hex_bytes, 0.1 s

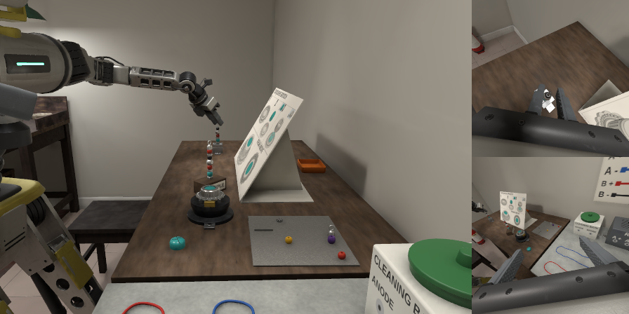R -199 33 287, 71 38 59, 67 -9 -74, 110. L -71 220 1312, 48 75 46, 69 0 -72, 23. Base. Camera 346, 0 27 96, 100 0 0

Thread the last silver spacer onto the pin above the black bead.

80080080080080080000080489C6F47BD80184BC96800800800
